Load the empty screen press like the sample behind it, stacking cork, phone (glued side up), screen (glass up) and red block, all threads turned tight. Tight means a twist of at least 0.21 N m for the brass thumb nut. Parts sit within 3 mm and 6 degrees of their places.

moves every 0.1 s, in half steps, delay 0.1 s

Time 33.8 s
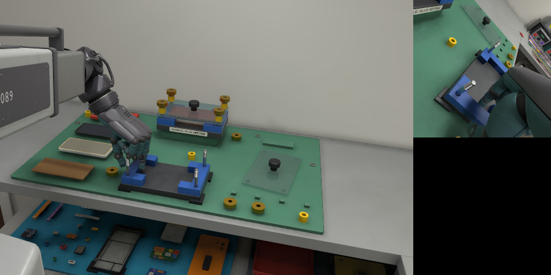C528 R460622445494600492599505486012t516525622i515572623m507532571r492528566l483530558e435564425

R442478503504426498500t500490500m500502506r499501506l500501507
R441486504506424500500t500489500i500508499r500501503l500501503
R441494504506424500500t500490500i500507499m500501503r500501503l500501502
R439498503506424500500m500501503l500501502
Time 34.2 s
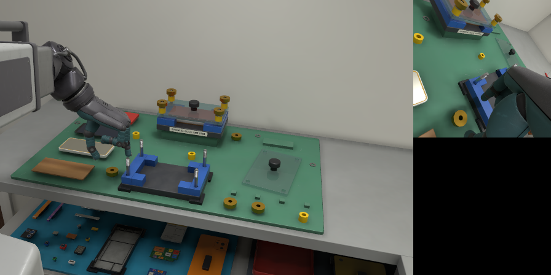C528 R449617445499600493593503537031t515513622i515584623m507535580r491530575l482531567e426559411

R441500504506424502500m500502506l500501504
R444502504505426504500r500500501
R451502505505434504500
R458502503505444504500
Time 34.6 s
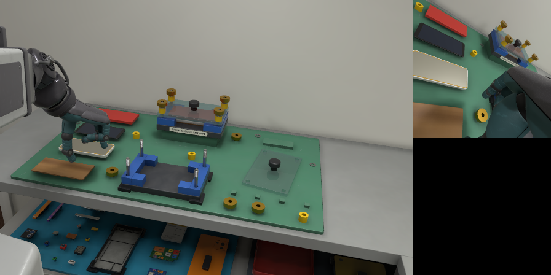C528 R436616446502600497560501580041t515506622i515589622m507536586r491531578l482532569e424559399

R466502503505454504500
R473504503503462503500
R482510503500474503500
R490512502500486503500
